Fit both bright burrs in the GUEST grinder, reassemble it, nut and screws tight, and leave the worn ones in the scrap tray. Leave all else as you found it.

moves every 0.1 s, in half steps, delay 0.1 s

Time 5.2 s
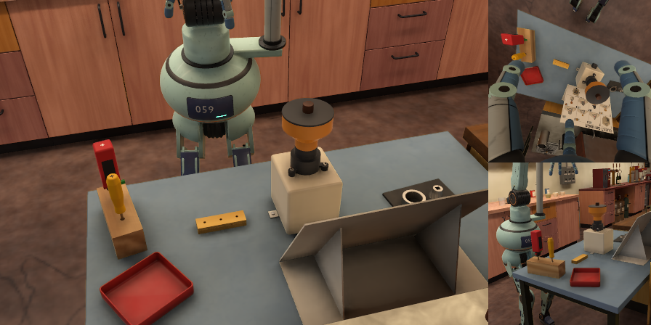C536 R482589511501600500600499505142t500418647i571541647m429541647e469538597

hold
B504502500
B515508500
B530515500
B542521500
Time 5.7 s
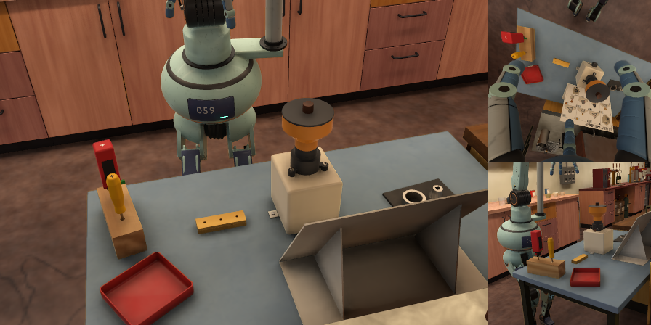C536 R484588506501600499600499505142t500418647i571541647m429541647e473538591

B547524500
B546524500
B540521500
B528515500
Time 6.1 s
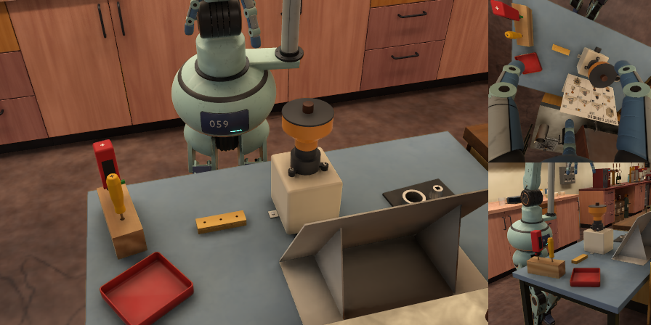C536 R496589485500600500600500505142t500418647i571541647m429541647e484538571

B514507500
hold
hold
hold
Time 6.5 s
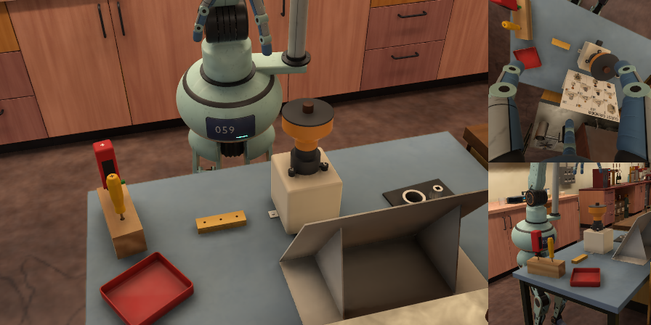C536 R498589482501600500600499505142t500418647i571541647m429541647e486538568

hold
hold
hold
hold
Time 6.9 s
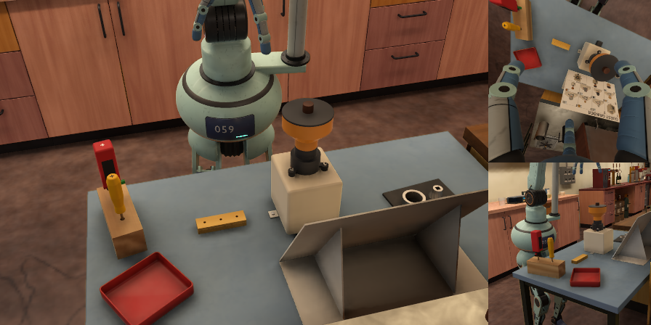C536 R498589482500600500600500505142t500418647i571541647m429541647e486538568

R514514505500504500500t500505500i496498500m504498500
R530530509500508500500
R548548515500512500500i496498500m504498500
R562564520500516500500t500501500i499500500m501500500
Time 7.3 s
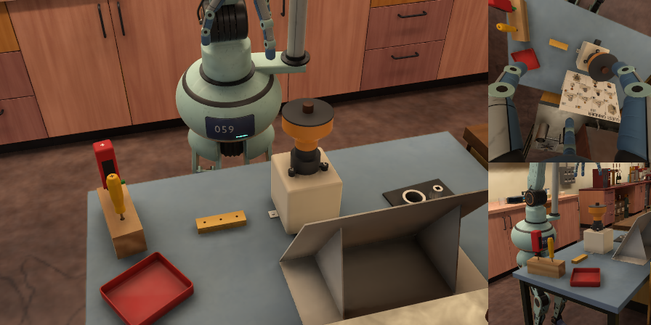C536 R504595484500600500600500499138t500423647i567539647m433539647e486537570

R570572523500520500500t500509502i488493503m512493503
R571574524500520500500t500502500i499499500m501499500
R573576525500520500500t500511502i484491503m516491503
R570576523498520499500t500497499i504502499m496502499
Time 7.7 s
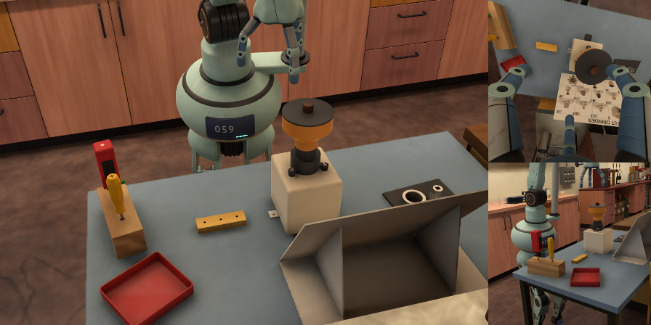C536 R520612490499600500599501484125t500428648i561535648m439535648e488537570

R564580521500520497500i504502498m496502498
R553580519501518498500
R532566511500514500500
R516550504498508499500i502501499m498501499
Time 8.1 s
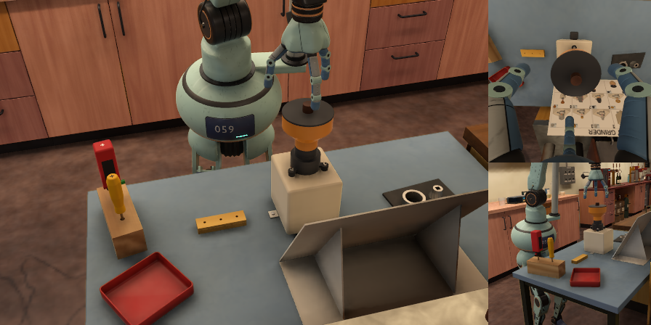C536 R531628494499600500596501471132t500425647i564537647m436537647e492539567

R504524501
R499506502501500498500
hold
hold
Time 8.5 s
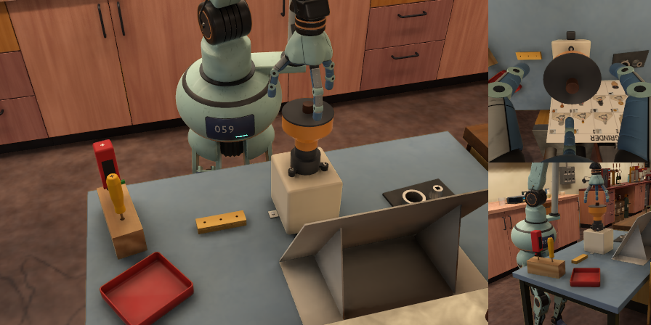C536 R532631494500600500595500470133t500425647i565537647m435537646e492539566

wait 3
R507516497
R510532497
R508548499
R503554500
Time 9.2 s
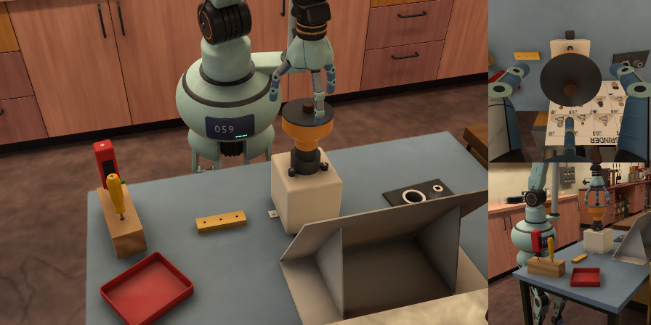C536 R533636494500600500595500470133t500425647i565537647m435537646e494540563

R500544500
R500530500
R500516500
hold
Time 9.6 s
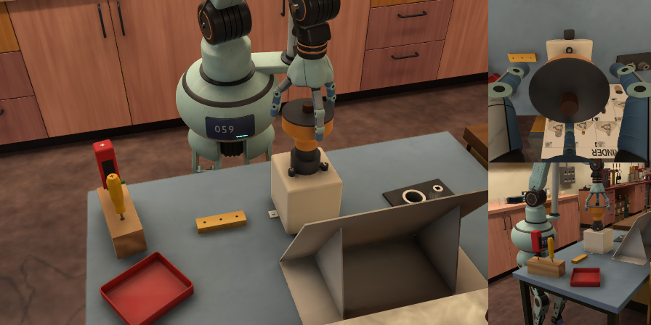C536 R533645493500600500595500470133t500425647i565537647m435537646e495541560

hold
hold
Rt500506500i495497500m505497500
hold
hold
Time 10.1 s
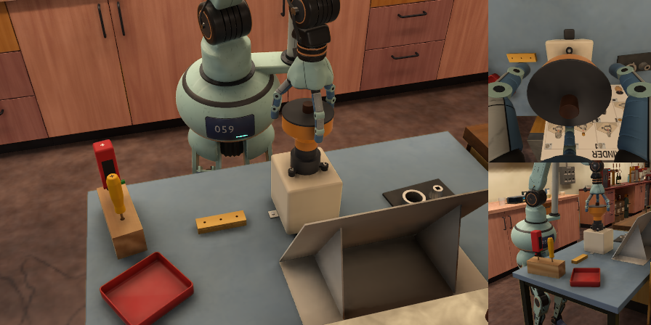C536 R533645494500600500595500470125t500430647i561535647m439535647e495541560

Ri496498500m504498500
Rt500501500i496498500m505497500
Rt500501500i495497500
Rt500503500i495497500m505497500
Rt500504500i495497500m505497500
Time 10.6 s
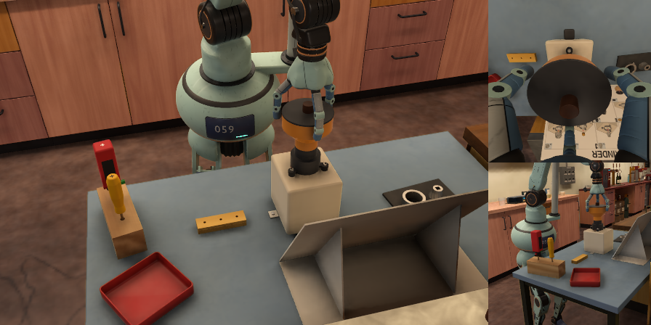C536 R533645494500600500595500470115t500432647i556532646m444532646e495541560

Ri495497500m505497500
Rt500503499i499500500m501500500
Rt500504499
hold
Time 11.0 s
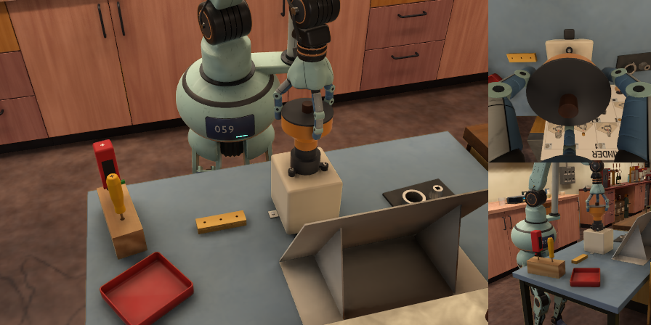C536 R533645494500600500595500470109t500436647i554531646m446531646e495541560

Rt500502501i494497501m506497501
Rt500509501i484490500m516491500
Rt500517501i475485499m525485499
Rt500520500i473485498m527485498
